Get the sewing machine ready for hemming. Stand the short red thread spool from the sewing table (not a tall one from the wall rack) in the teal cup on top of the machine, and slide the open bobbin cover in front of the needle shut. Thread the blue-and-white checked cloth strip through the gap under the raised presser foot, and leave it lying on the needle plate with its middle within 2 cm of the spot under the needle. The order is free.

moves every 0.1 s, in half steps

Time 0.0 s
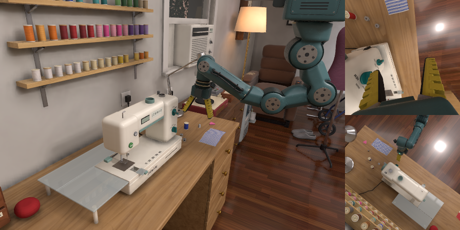C523 R535597492491600497590507456092e602567461

hold
R504506513502494502500
R512514530506482503494
R521524553511468506500
R527532572515458510496
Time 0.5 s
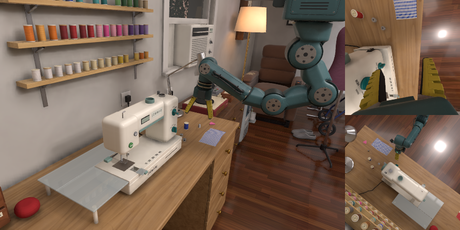C523 R538601500487599500595512473084e604568462

R531538585517450510500
R528540591519446511496
R520540591521444511500
R510540590523444509496
R496540588525446509500
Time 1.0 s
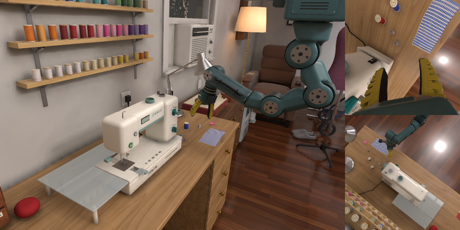C523 R543612524476597508594521525076e606572465

R484540587525446509495
R473542583527446508500
R461542580529446508496
R449540576529446506500
R440538575529448506496
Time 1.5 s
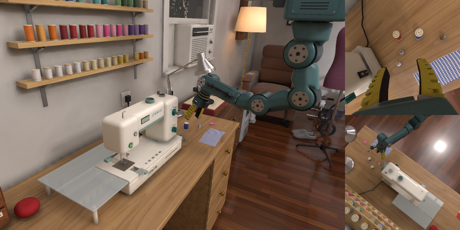C523 R533623546464592515568515572066e599575475

R434536570529450506500
R437534562527454506500
R445528549524464505500
R459518537518474504500
R477510519510486503500
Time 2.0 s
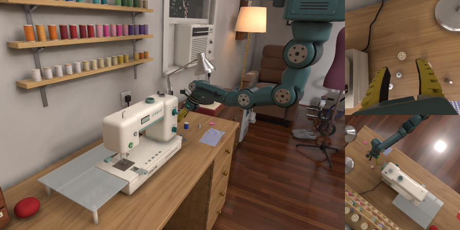C523 R520630559455587519540501591065e588573486

R491504507504494503497
hold
hold
hold
hold
R491514505
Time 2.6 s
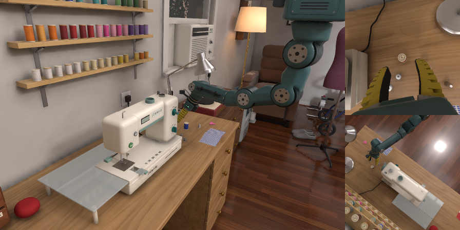C523 R519631560454587519538500592063e588573487

R483528508
R474542511
R472550512
R474548513
R479538509
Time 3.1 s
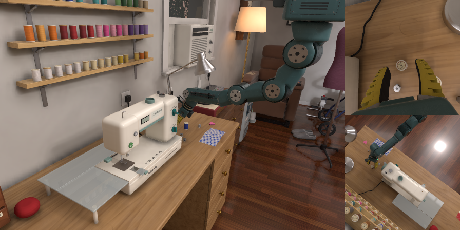C523 R512643563454587518538501593063e581570492

R485530506
R487524504
R494512503
hold
hold
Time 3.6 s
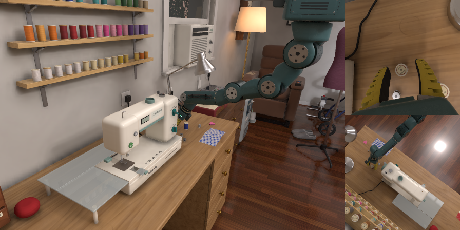C523 R510647563454587519538500592063e577569495

R500500500500500500460
R500500502500500500460
R500500500500500500460
R500500500500500500460
hold
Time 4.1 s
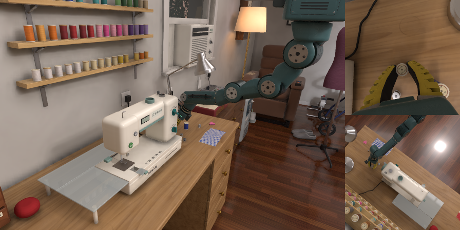C523 R510646564454587519538500592024e577569495

hold
hold
hold
hold
R500478498
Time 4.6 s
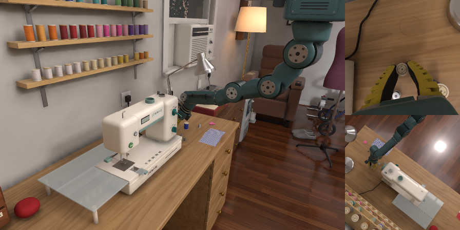C523 R510646564454587519538500592022e577569495

R500450498
R501422496
R501404492
R504394486500498500500
R502390484
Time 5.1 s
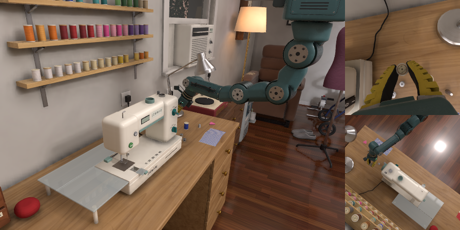C523 R511622561453586519538500593022e582568490

R502390482498496498500
R501390480
R503390480498496500500
R503392480498496500500
R502390482500496500500
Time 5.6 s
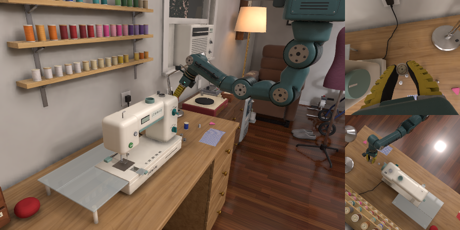C523 R512593556453586518535500594022e583562488

R500390482500496500500
R503396480
R502402482498496500500
R502424486
R501448492
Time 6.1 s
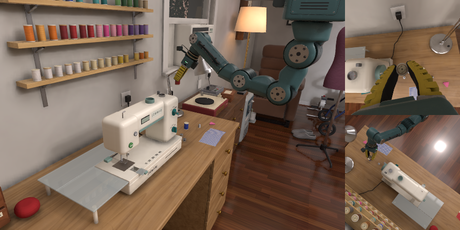C523 R513569552452586516533500595022e581554489

R499474496
hold
hold
hold
B500501500
B500507500
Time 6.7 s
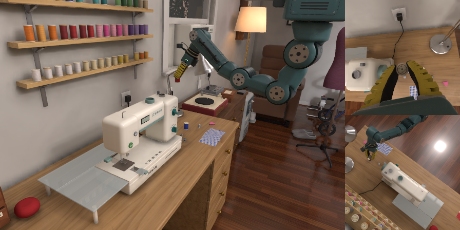C523 R512567552452586516532500595022e580552489

B500518500
B500531500
R499500496 B501544499
B501553499
R498500498 B500559499
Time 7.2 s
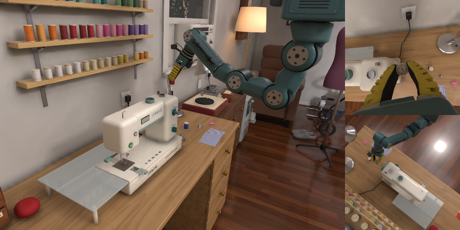C523 R503567536452586516533500595022e571552473

R500502498500500498500 B501563499
R500500500 B501563499
B500560499
B500555500
B501547500
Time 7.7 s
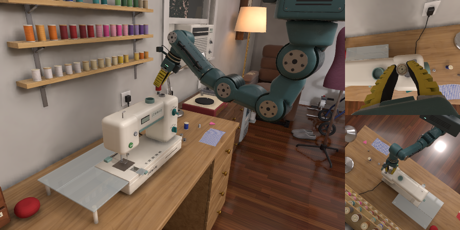C523 R488567508453587516533500594022e555552445

B501536499
B500524499
B499511500
hold
hold
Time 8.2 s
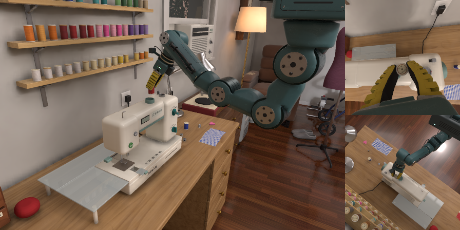C523 R482567498453587516533500594022e549552435

hold
hold
hold
R497498479500494500500
R495496459500486500500
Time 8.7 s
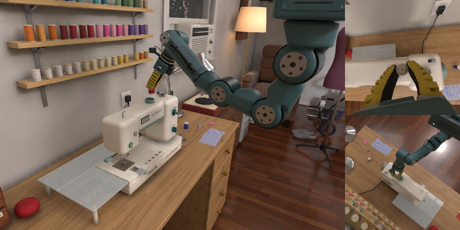C523 R482567498453587516533500595022e549552435

R494496455500486500500
R495494465500488500500
R497496479
hold
R500500500498498500500
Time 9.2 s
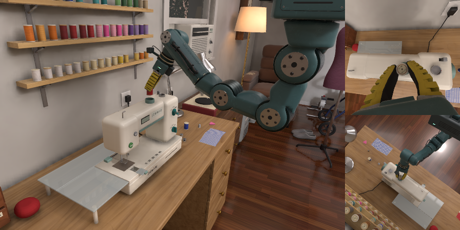C523 R481566489451587512523500597022e550553432

hold
R500500502500500500500
R500502500
R500512498
R502520498
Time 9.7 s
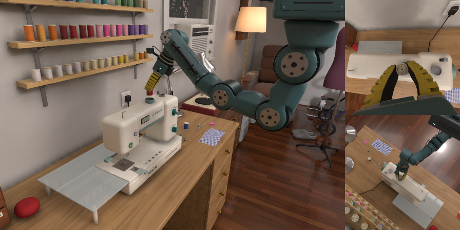C523 R481567489452587511523500597022e550554432

R502524498
R502524500
R500522500
R500518500500500500533
R500510500
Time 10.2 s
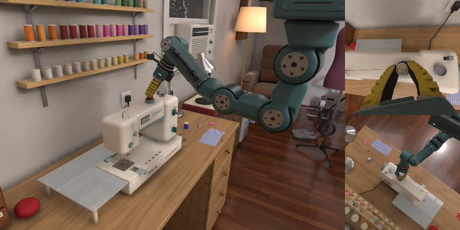C523 R481573489452587511523500597023e552557430

hold
hold
hold
hold
hold
hold
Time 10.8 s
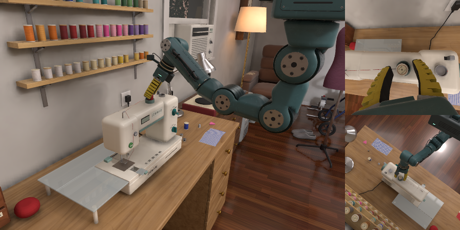C523 R481573489452587511523500597052e552557430

R510480497
R523458493500500500508
R544448488500504500500
R565454482498508498522
R586478477499512496500
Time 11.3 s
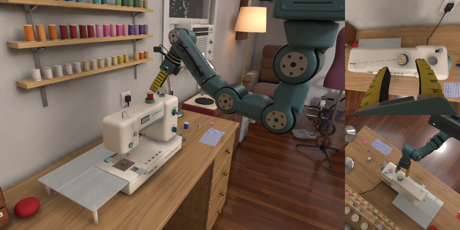C523 R490563486452587513526500597069e555556429

R595508482499516496516
R595536499497516496500
R588548522497512496500
R577558541499510496500
R570564552
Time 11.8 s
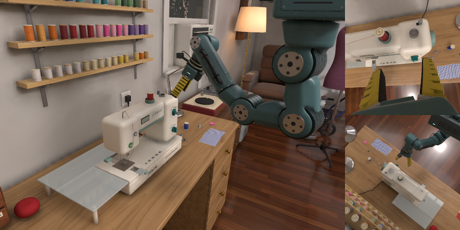C523 R514571489456588518537500593085e568564424

R563568557498506498500
R561566559498506498500
R561566557499504496500
R561566559501504496500
R559566558500506498500
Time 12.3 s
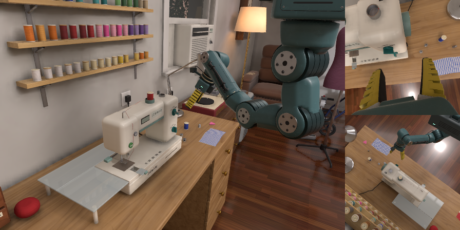C523 R531589505459589518541501591085e574568428

R561566559500506498500
R561564559500506498500
R559564558501506496500
R559568556
R559570556502504498500
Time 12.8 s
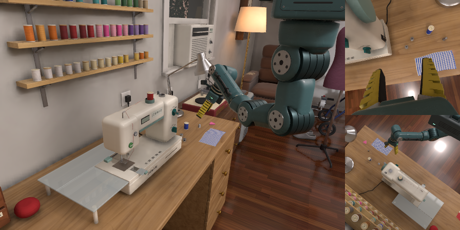C523 R546607520461590519545501589085e577570436

R555572554502506498500
R552574551
R548580549500504498500
R546582547
R541582542
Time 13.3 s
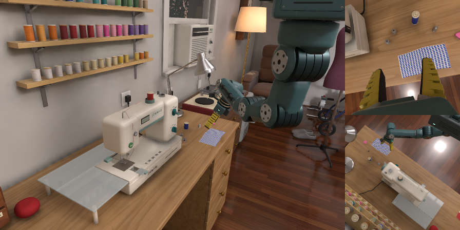C523 R559626533462591519547501588085e580571448

R533578537
R525560528
R516538518
R507520507
hold
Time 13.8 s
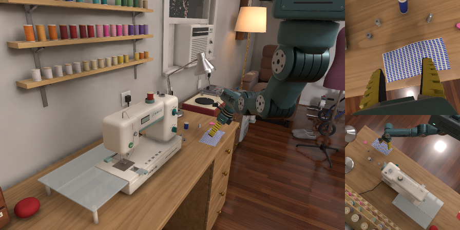C523 R566642540462590520548501588085e582569457

hold
hold
hold
hold
R491518507
R482534514
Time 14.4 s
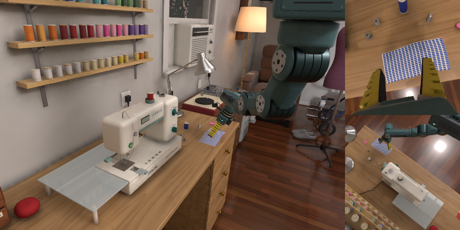C523 R566644541463591520548500588085e581569457

R480538513
R487532510
R496532503
R498524502
R500514500
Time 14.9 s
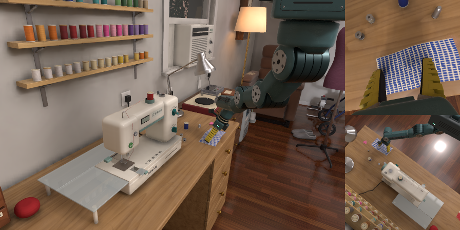C523 R563652543462591520548501588085e579566464

hold
R500504498
hold
R500504498500500500490
R500502498500500500490
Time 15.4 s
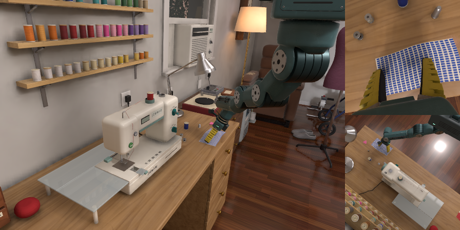C523 R563652543463590521548500588082e579565464

R501500496500500500490
R501502496498500500490
R501500496498500500490
R500502498500500500490
R501502496500500500490
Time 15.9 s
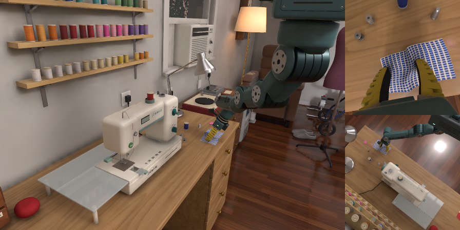C523 R563652543463590521548500588059e579566464

R501504496500500500490
R501504496500500500490
R501504496498500500490
R500504498498500500490
R500504498500500500490
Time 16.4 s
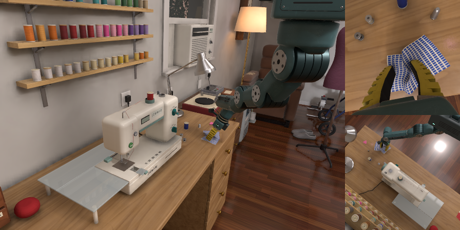C523 R563652544463591520548500588039e579565464

hold
hold
hold
R499504496500500500490
R499504496500500500490
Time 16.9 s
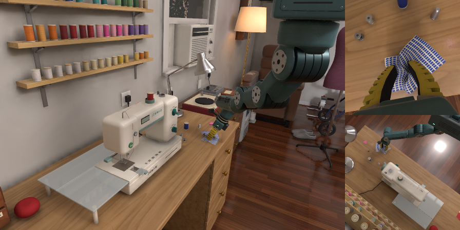C523 R563652543463590521548500588028e579566464

R501504496498500500490
R500504498
R500504498500500500495
hold
R500502498500500500491
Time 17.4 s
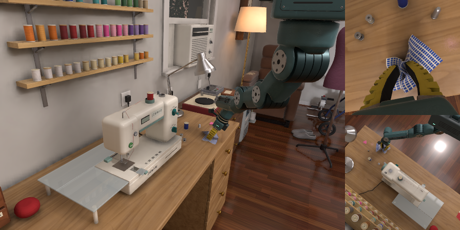C523 R563652543463591521548500588018e579566464

R500502498500500500491
R500504498500500500494
R500504498500500500494
hold
hold
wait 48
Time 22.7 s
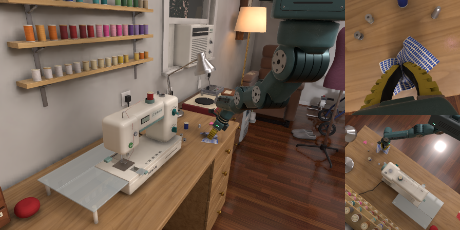C523 R563652543463591521548500588004e579566464

R500502498498500500515
hold
R500502500500500500500
hold
R500502498500500500517
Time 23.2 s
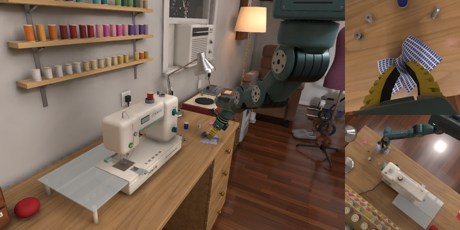C523 R563652543463591520548500588019e579566464

hold
hold
hold
R499504496500500500517
hold
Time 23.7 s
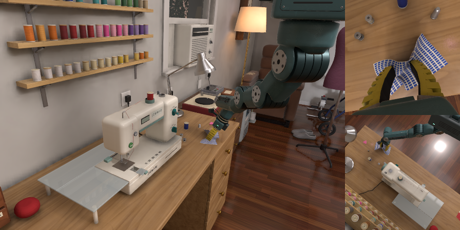C523 R563652543463591521548500588045e579566464

R500504498
hold
R500504498500500500518
R500506498
R500506498500500500523
